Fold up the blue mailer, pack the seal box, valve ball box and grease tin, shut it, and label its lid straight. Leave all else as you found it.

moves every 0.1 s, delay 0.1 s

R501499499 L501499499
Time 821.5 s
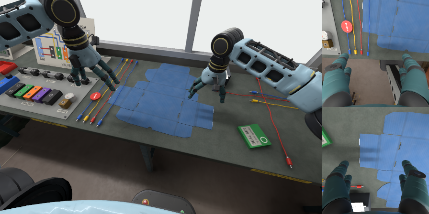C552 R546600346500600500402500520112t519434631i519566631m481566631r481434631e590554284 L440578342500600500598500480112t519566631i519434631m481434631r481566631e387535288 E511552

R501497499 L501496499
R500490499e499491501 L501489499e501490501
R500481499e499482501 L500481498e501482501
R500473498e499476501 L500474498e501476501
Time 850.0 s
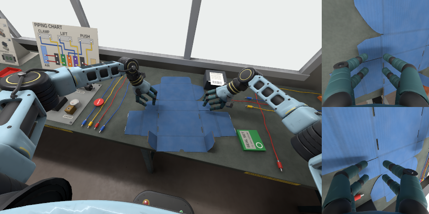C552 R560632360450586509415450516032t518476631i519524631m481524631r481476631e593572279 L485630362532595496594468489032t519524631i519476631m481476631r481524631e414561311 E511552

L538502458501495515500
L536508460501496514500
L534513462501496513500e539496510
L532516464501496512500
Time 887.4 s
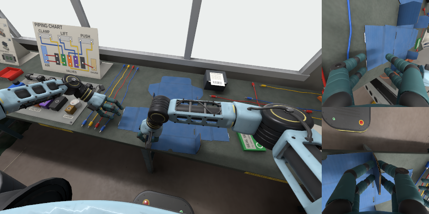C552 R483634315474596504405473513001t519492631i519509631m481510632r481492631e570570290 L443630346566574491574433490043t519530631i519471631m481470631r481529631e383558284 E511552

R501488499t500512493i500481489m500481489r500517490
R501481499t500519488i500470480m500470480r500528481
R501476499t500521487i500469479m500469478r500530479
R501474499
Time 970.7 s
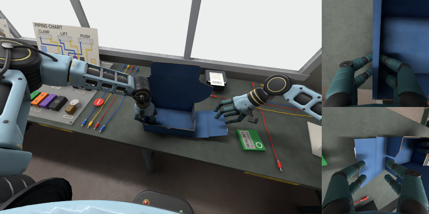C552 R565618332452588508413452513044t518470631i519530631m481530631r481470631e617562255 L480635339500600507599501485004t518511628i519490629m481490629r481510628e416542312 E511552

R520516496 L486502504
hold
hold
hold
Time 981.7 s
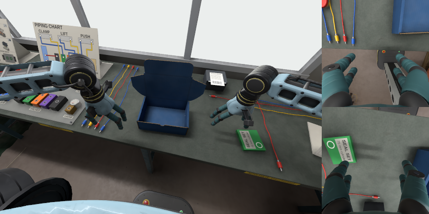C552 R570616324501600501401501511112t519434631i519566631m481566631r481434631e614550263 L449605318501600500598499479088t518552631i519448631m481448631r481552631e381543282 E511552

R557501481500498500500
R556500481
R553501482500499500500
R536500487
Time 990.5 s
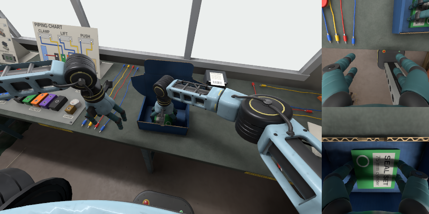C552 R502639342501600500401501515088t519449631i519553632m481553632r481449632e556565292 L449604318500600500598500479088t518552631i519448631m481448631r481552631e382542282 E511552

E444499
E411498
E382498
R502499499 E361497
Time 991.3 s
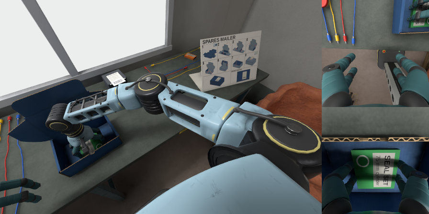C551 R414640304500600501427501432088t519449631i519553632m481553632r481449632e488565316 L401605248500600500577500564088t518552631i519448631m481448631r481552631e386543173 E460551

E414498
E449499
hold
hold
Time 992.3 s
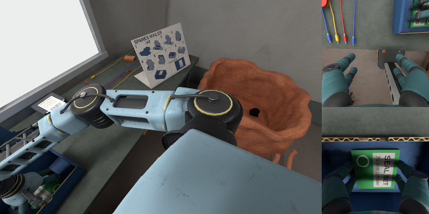C550 R394640268500600501457501410088t519449631i519553632m481553632r481449632e457565306 L402605211500600500548500588088t518552631i519448631m481448631r481552631e416543136 E438550

R502478500t500499500i500501500m500501500r500499500e499486504 L498472502503500506500
R503458500t500497500i500503500m500503500r500497500e499477509 L498471502503500506500
R503444501t500495500i500504500m500504500r500496500e499470510 L498471502503500506500
R505443503t500487500i500511500m500511500r500488500e503471512 L497471503503500506500
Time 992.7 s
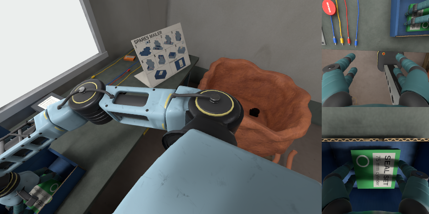C550 R394636268500600501457501410092t519447631i519555631m481555631r481447632e457561308 L401598211495600503548500588088t518552631i519448631m481448631r481552631e418542134 E438550

R512452512m500509500 L497470503503500506500
R521464523500501499500t500494500i500505500m500505500 L497472503503500506500
R529476536r500498500 L499482502
R534483543499502499500t500501500i500499500
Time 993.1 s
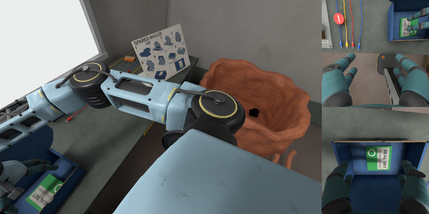C550 R397617272499600501457501410112t519434631i519565631m481565631r481435632e460553316 L399587212487599508548500588088t518552631i519448631m481448631r481552631e419541133 E438550

R537487547500502499500e534490547
R538488548500502499500e536489543
R538488547500502499500
R538488547500502499500 L502498500
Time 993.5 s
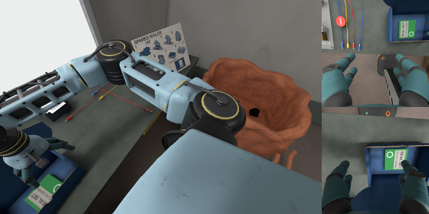C550 R408611285499600500455500411112t519435631i519564632m481565631r481435632e471548333 L398584212485599508548500588088t518552631i519448631m481448631r481552631e419541133 E438550

R539489547500502498500
R536490545500502498500
R525492531
R513496515
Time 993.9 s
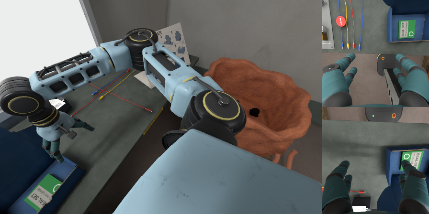C550 R423606304499600500453500412112t519435631i519564632m481565631r481435632e487546346 L398584212485599508548500588088t518552631i519448631m481448631r481552631e419540133 E438550

hold
L500500499
R501500500
hold
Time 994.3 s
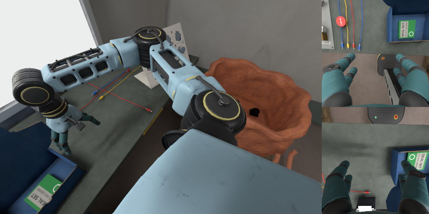C550 R426605308500600500452500412112t519435631i519564632m481565631r481435632e491546348 L398584212485599508548500588088t518552631i519448631m481448631r481552631e419540133 E438550

R502496501e499493499 L502495500e500495500
R501489500e499486499 L501488500e500488500
R501480500e499480499 L501480500e499481501
R501473500e499477500 L501473500e499476501
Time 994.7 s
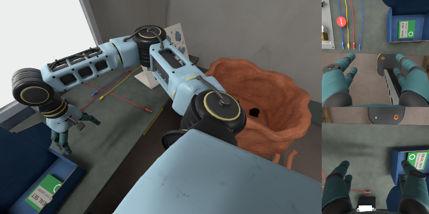C550 R426605308500600500452500412112t519435631i519564632m481565631r481435632e491545347 L398583212485599508548500588088t518552631i519448631m481448631r481552631e419540133 E438550

R501470500e500475500 L502471500e499473501
R501471500e499474500 L502471500e500473501
R501475500e499476500 L501475500e500475500
R501476500e499477500 L501476500e500476501
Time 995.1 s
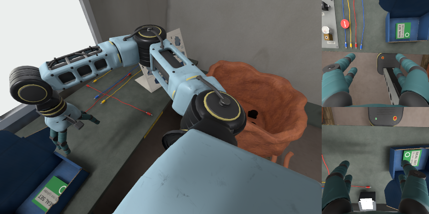C550 R426603308500600500452500412112t519435631i519564632m481565631r481435632e491545347 L398582212485599508548500588088t518552631i519448631m481448631r481552631e419540133 E438550

R501478500e499479500 L501479500e499478500
R501477500e499477500 L501477500e499477500
R502476500e500475500 L501475500e500475500
R502478500e500478500 L501477500e500477500
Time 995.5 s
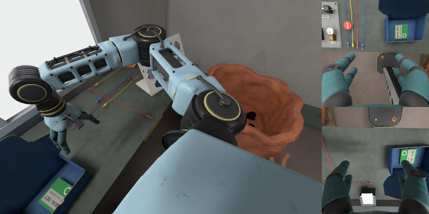C550 R426603308500600500452500412112t519435631i519564632m481565631r481435632e491545347 L398582212485599508548500588088t518552631i519448631m481448631r481552631e419540133 E438550

R502481500e499481500 L502481500e500480500
R501487500e499484500 L502488500e499483500
L501494500
hold
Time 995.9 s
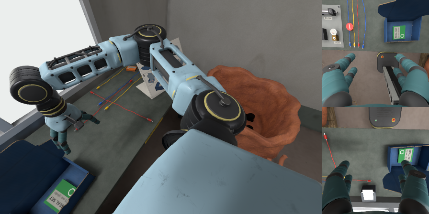C550 R426604308500600500452500412112t519435631i519564632m481565631r481435632e491545348 L398583212485599508548500588088t518552631i519448631m481448631r481552631e419539133 E438550

hold
hold
hold
hold
B502497500
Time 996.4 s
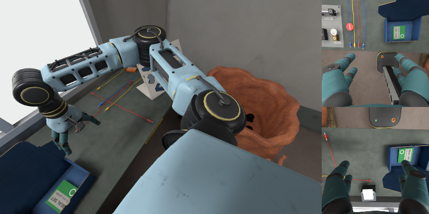C550 R426605308500600500452500412112t519435631i519564632m481565631r481435632e491545347 L398584212485599508548500588088t518552631i519448631m481448631r481552631e419540133 E438550

B505490501
B508483502
B512476503
B516469504
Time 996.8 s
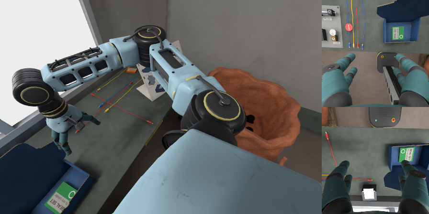C550 R426605309500600501452501412112t519435631i519564632m481565631r481435632e491545350 L398584213485599509548499588088t518552631i519448631m481448631r481552631e419540136 E438550

B519462505
B522456505
B525452505
B527448506
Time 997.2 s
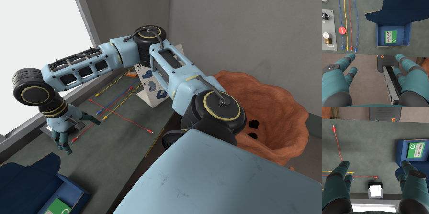C550 R426605309500600500452501412112t519435631i519564632m481565631r481435632e491545348 L398584213485599508548500588088t518552631i519448631m481448631r481552631e419540134 E438550

B529444507
B530440507
B531438507
B532438507
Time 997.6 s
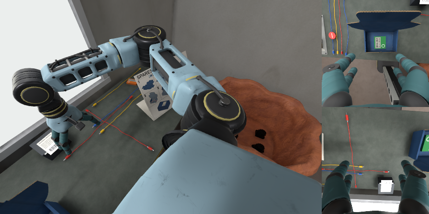C550 R426605308500600500452501412112t519435631i519564632m481565631r481435632e491545348 L398584212485599508548500588088t518552631i519448631m481448631r481552631e419540134 E438550

B532438507
B532438507
B531440507
B529442507
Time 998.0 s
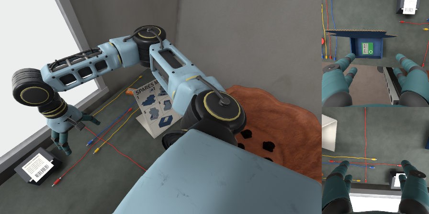C550 R426605308500600500452500412112t519435631i519564632m481565631r481435632e491545347 L398584212485599508548500588088t518552631i519448631m481448631r481552631e419540133 E438550

B527446507
B526450506
B524455505
B520460505
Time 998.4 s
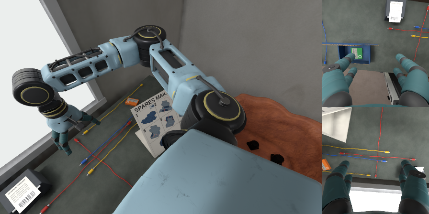C550 R426605308500600500452500412112t519435631i519564632m481565631r481435632e491545347 L398584212485599508548500588088t518552631i519448631m481448631r481552631e419540132 E438550

B517466504
B514473503
B510480502
B506487502
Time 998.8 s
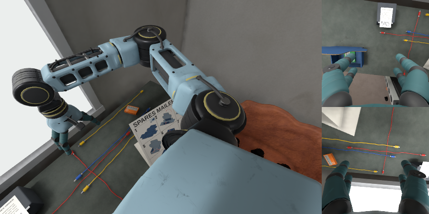C550 R426605308500600500452500412112t519435631i519564632m481565631r481435632e491545346 L398584212485599508548500588088t518552631i519448631m481448631r481552631e419540132 E438550

hold
hold
hold
hold
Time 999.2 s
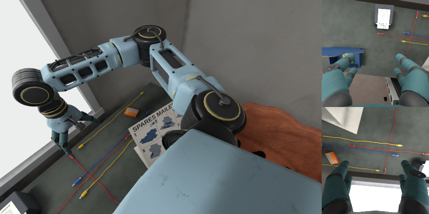C550 R426605308500600500452500412112t519435631i519564632m481565631r481435632e491545346 L398584212485599508548500588088t518552631i519448631m481448631r481552631e419540132 E438550

hold
hold
hold
hold
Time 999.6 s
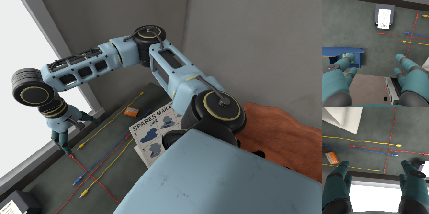C550 R426605308500600500452500412112t519435631i519564632m481565631r481435632e491545348 L398584212485599508548500588088t518552631i519448631m481448631r481552631e419540133 E438550

hold
R506507519500499501500t500510500i500490500m500490500r500510500
R510514540501497501500t500511500i500489500m500489500r500511500
R514519554501497502500t500510499i500490499m500490499r500510499
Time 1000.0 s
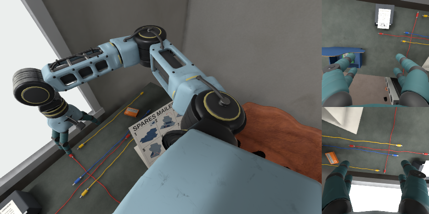C550 R426605310500600500453500412109t519438632i519563632m481563632r481437632e492546348 L398584212485599508548500588088t518552631i519448631m481448631r481552631e419540133 E438550

R515520557501496502500t500508499i500491499m500491499r500509499
R515520556501496502500t500503501i500495501m500494501r500505501
R515520555501496502500t500516500i500476500m500476500r500523500e528506507
R515521553501497502500t500505500i500493500m500493500r500507500
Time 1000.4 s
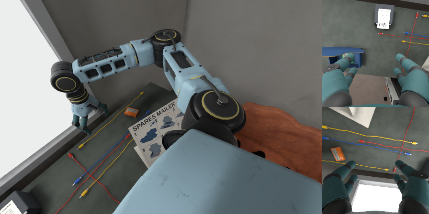C550 R431613329498600501457500410085t519450631i519550631m481550631r481449631e504550353 L398584212485599508548500588088t518552631i519448631m481448631r481552631e419540133 E438550

R516522553502497502500t500517499i500476498m500476498r500524498
R517525551502497502500t500494500i500509499m500509499r500491499
R518527550
R520530548501498501500
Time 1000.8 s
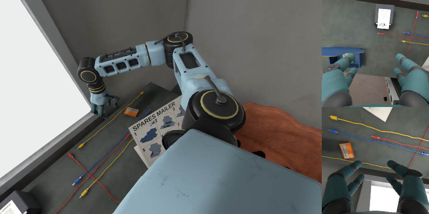C550 R435620347495600501460499408055t519462631i519534632m481533632r481466632e514552355 L398583212485599508548500588088t518552631i519448631m481448631r481552631e419540133 E438550

R521532546501497502500t500496499r500493499
R521533545
R521533544502498502500e506507500
R521533545502498502500m500501500
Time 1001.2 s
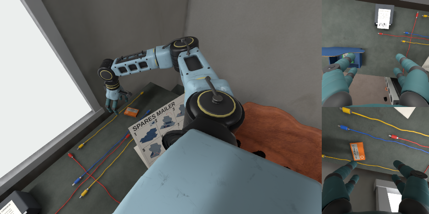C550 R443633366494600501464499407079t519452631i519547631m481547631r481452631e520556355 L398583212485599508548500588088t518552631i519448631m481448631r481552631e419540133 E438550

R520531542502498502500
R514521528
R507510513501499501500
hold
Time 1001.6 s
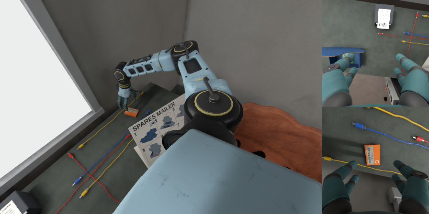C550 R450644381492600502466499406079t519452631i519547631m481548631r481452631e521559354 L398584212485599508548500588088t518552631i519448631m481448631r481552631e419540133 E438550

hold
hold
hold
hold
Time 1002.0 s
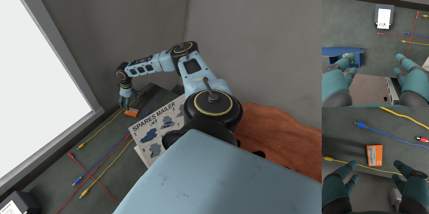C550 R451645382491600503467500406079t519452631i519547631m481548631r481452631e521559354 L398584212485599508548500588088t518552631i519448631m481448631r481552631e419540133 E438550

R500499498
R499499497
hold
hold
hold
